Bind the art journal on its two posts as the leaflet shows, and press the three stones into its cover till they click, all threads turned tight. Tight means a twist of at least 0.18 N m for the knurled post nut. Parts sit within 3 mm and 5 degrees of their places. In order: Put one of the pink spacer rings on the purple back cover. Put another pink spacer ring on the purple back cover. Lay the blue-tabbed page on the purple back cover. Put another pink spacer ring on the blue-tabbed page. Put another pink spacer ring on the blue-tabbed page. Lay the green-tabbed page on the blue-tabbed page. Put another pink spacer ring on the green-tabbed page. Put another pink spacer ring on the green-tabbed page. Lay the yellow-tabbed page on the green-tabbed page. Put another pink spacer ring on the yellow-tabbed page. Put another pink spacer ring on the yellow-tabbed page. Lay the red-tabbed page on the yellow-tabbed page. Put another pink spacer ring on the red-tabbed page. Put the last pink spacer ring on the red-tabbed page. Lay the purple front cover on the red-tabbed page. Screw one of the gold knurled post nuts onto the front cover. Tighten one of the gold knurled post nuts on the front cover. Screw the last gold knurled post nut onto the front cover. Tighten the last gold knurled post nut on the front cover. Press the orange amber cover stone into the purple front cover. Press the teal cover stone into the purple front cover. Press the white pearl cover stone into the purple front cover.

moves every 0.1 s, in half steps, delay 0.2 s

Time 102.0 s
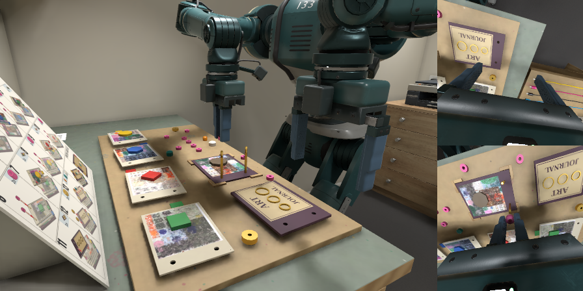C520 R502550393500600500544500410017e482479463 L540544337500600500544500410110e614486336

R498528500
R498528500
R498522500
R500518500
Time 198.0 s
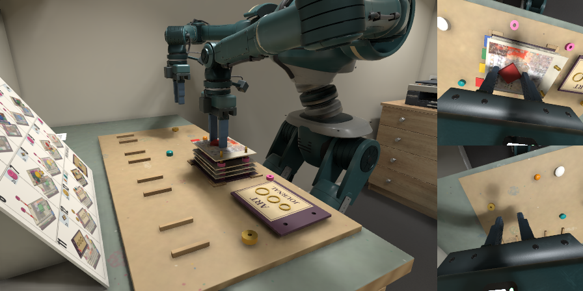C520 R467545485500600500544500410030e478482559 L500560415500600500543500410047e540491353

L500500500
L500502500
L500508500
L500514500
L500510500500498500500
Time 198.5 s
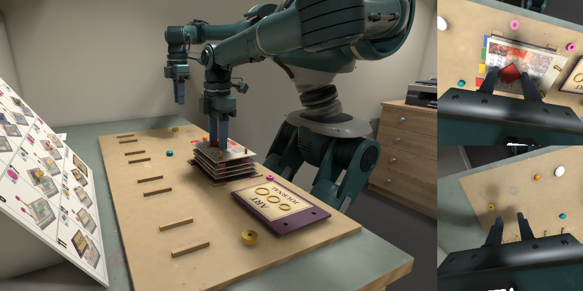C520 R467545485500600500544500410030e478482559 L500561415500600500543500410047e540491353

hold
hold
L500502500500500500515
hold
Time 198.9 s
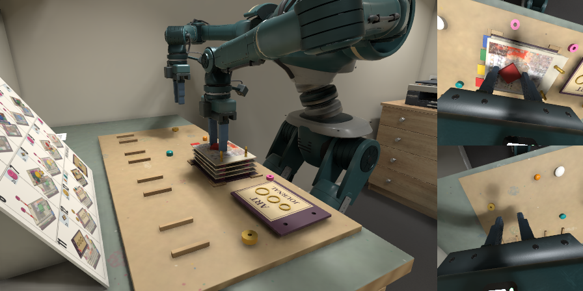C520 R467545485500600500544500410030e478482559 L500562415500600500544500410047e540492353

hold
hold
L500498500
L500482500
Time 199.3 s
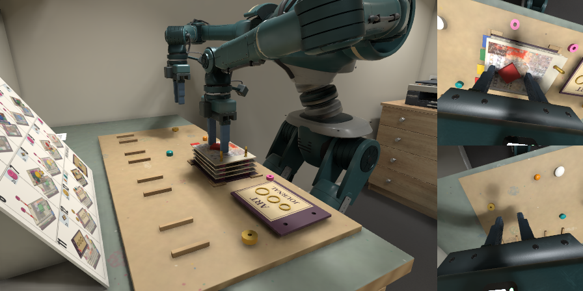C520 R468545485500600500544500410030e478482559 L500562415500600500544500410061e540492353

L504462503
L521454511
L541458522500500500470
L564482535
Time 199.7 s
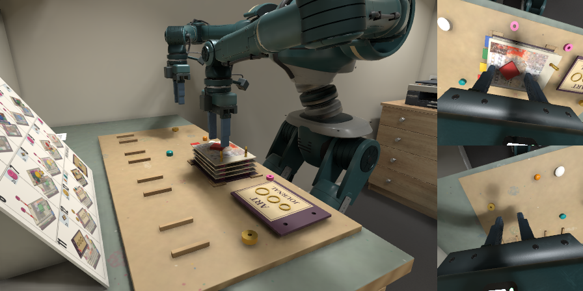C520 R467545485500600500544500410030e478482559 L501557415500600500544500410062e540490352

L573508542
L567538538
L551560527
L528560516
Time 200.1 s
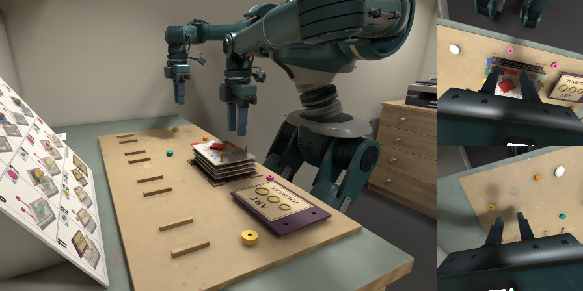C520 R467545485500600500544500410030e478482559 L514555423500600500544500410038e540488353

L509546505e497522508
L500524500
L500508500
hold
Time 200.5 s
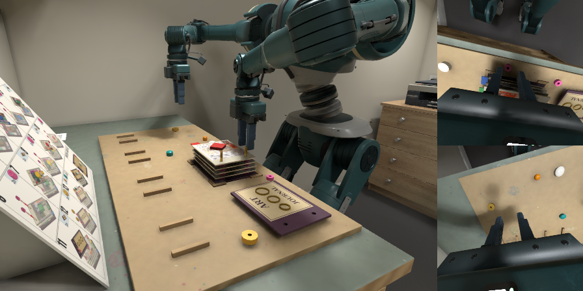C520 R467545485500600500544500410030e478482559 L520566426500600500544500410032e538495355

L500500500
L500502500
L495514503
L491528505
L494534503
L498530502
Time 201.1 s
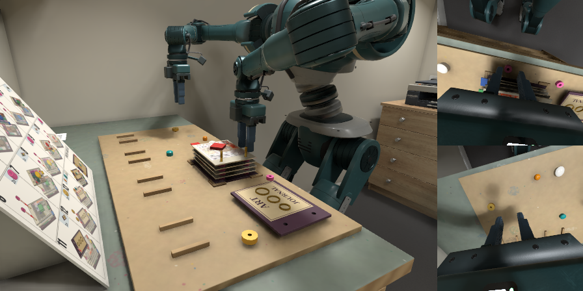C520 R467545485500600500544500410030e478482559 L519568426500600500544500410032e538496355

L498518502
hold
L500500500
L500500500500500500481
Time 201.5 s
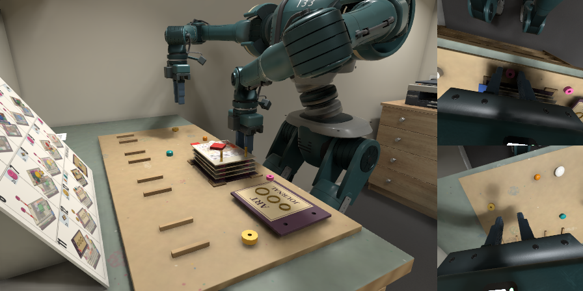C520 R467545485500600500544500410030e478482559 L518574427500600500544500410032e538500357

hold
L500500500
hold
L500496500
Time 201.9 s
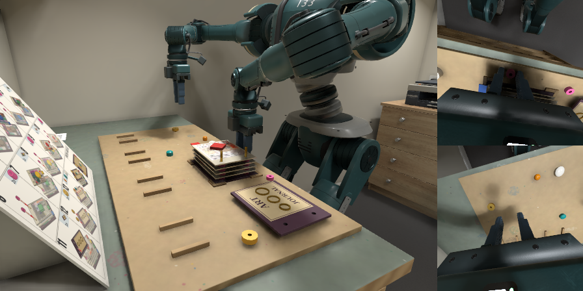C520 R467545485500600500544500410030e478482559 L518574427500600500544500410021e537500357

L500480500
L500460498500500502496
L501436496
L495416491
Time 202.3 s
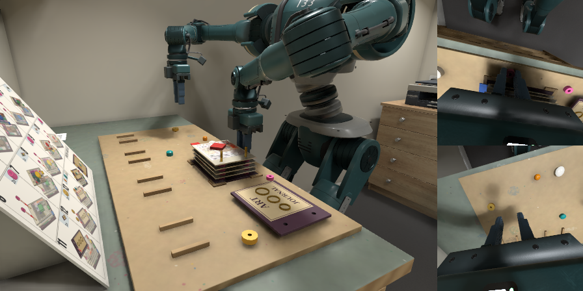C520 R467545485500600500544500410030e478482559 L518572427500600500544500410016e537499356

L486414470
L475422446
L462448424
L454476411
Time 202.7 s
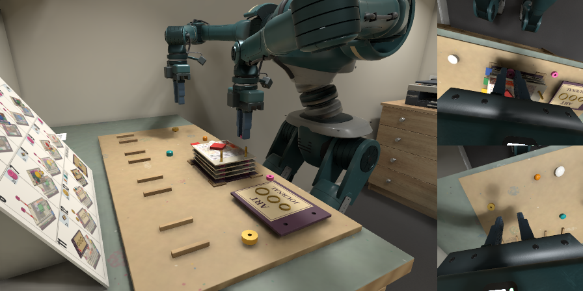C520 R467545485500600500544500410030e478482559 L517556424499600500544501410016e540489353

L451494402
L452502407
L460504422
L472504444
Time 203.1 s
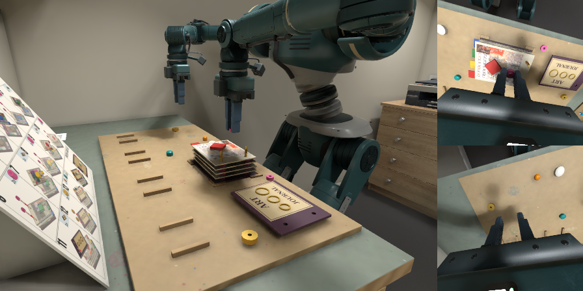C520 R467545485500600500544500410030e478482559 L508549405500600501544501410016e551485344

L486502472
hold
L500500500
hold
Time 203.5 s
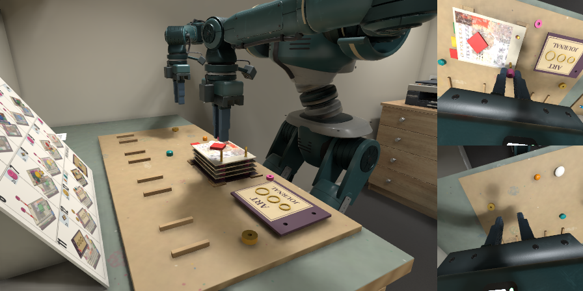C520 R467545485500600500544500410030e478482559 L502549392500600500544501410016e556485341

hold
hold
hold
L500500502
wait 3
L500516500
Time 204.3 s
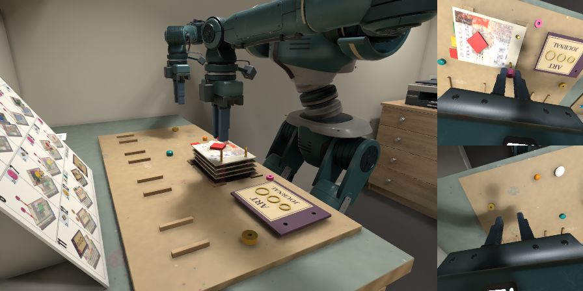C520 R467545485500600500544500410030e478482559 L502549392499600500544500410016e556485341

L500528498e498508502
L500528498e498506502
L500520500500500500500
L502520500
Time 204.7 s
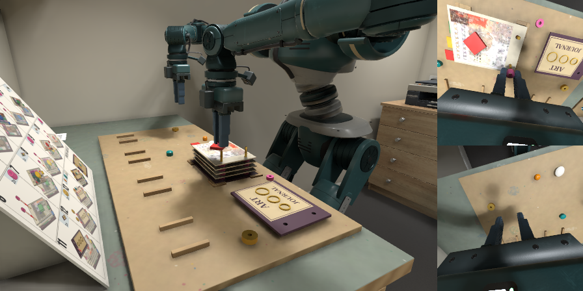C520 R467545485500600500544500410030e478482559 L502553392500600500544500410016e556486341

L500522500
L498530500
L500536500
L500526500
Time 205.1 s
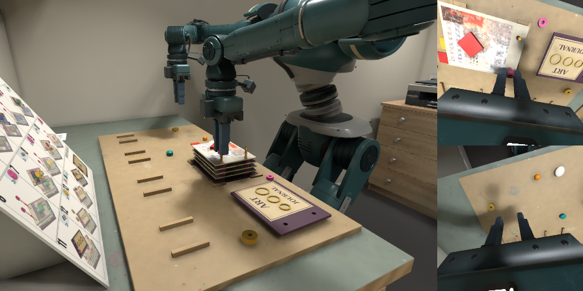C520 R467545485500600500544500410030e478482559 L502558392500600500544500410016e555488342

L500510500
L500504502500500500505
hold
hold
hold
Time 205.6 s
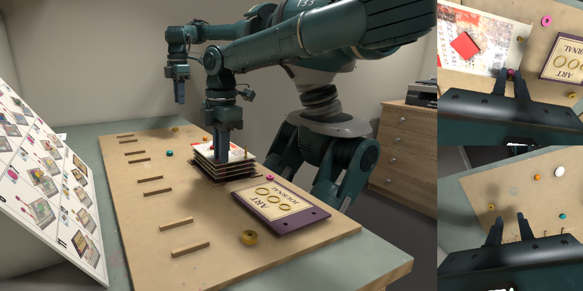C520 R468545485500600500544500410030e478482559 L502562392500600500544500410016e555490342

hold
L500502500500500500514
hold
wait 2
L500500500
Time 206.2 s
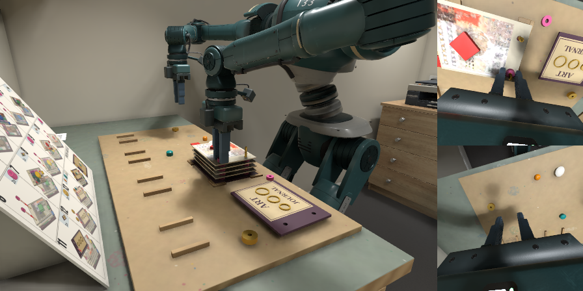C520 R467545485500600500544500410030e478482559 L502562392500600500544500410025e555490342

hold
L500490500
L500470500
L508454501
